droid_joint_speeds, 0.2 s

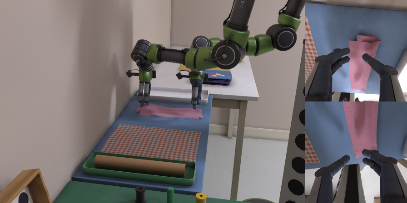R joints -52 12 78 36 -79 104, 324 192 847, 3 -3 -100, 58 -82 4, 30, tips 0 -24 145, 12 23 147, -12 23 146. L joints 21 4 87 38 -82 102, 500 313 843, -1 1 -100, 57 -82 -2, 29, tips 0 24 145, 12 -23 146, -12 -23 146. Torso joints 729. Base. Camera -571 1278 1365, 68 -64 -34, -68 -73 1

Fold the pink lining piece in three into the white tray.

[0.00, 0.00, 0.00, 0.00, 0.00, 0.00, 0.76, 0.000, 0.000, 0.000, 0.000, 0.000, 0.000, 0.000, 0.000, 0.000, 0.00, 0.00, 0.00, 0.00, 0.00, 0.00, 0.76, 0.000, 0.000, 0.000, 0.000, 0.000, 0.000, 0.000, 0.000, 0.000, 0.000, 0.000, 0.000, 0.00]
